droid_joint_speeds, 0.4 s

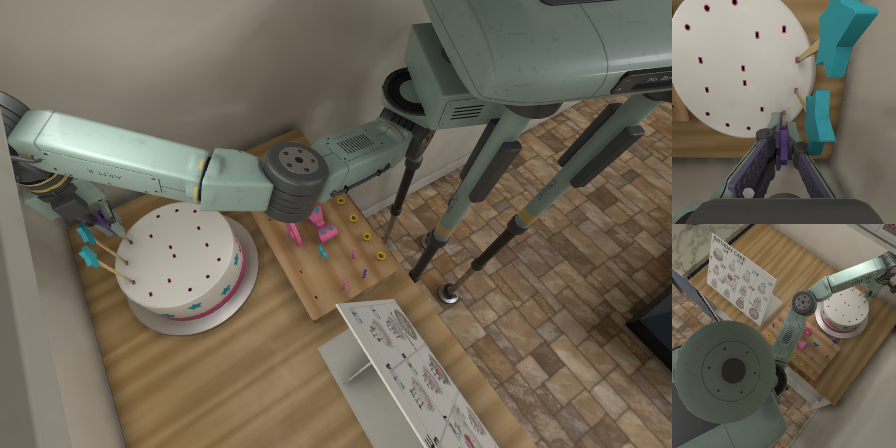R joints -44 112 83 54 76 108 54, 825 162 1043, 0 1 -100, 92 39 0, 4. Torso joints 609. Base. Camera 473 509 1591, -8 -46 -88, -99 16 1

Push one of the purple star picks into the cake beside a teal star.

[-0.02, -0.02, 0.00, 0.05, 0.00, -0.03, -0.02, 1.00, 0.000, 0.000, 0.000, 0.000]
